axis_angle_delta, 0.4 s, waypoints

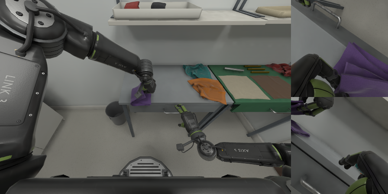R 391 -202 755, 67 12 -74, 72 13 68, 96, tips 15 -12 123, 24 106 124, 6 106 125, -10 40 66, -21 39 60. L 519 17 846, 50 49 -71, 0 82 57, 2, tips 15 -34 126, 24 -50 126, 7 -52 127, -10 -43 56, -22 -42 51. Base. Head 0 50. Camera 99 -2 1279, 64 0 -77, 0 -100 0

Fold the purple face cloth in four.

right position: 0.0 0.0 0.0; rotation: -0.86 -0.50 0.11 0.1; thumb: 0.0 0.0 0.0; index: 0.0 0.0 0.0; middle: 0.0 0.0 0.0; ring: 0.0 0.0 0.0; little: 0.0 0.0 0.0
left position: 0.0 -1.8 -2.1; rotation: 1.00 0.02 0.01 8.1; gripper: 0.0; thumb: 0.1 -2.1 -0.7; index: -0.3 1.0 -0.4; middle: -0.2 1.0 -0.5; ring: 0.0 0.0 0.0; little: 0.0 0.0 0.0
base: 0.0 0.0 0.0
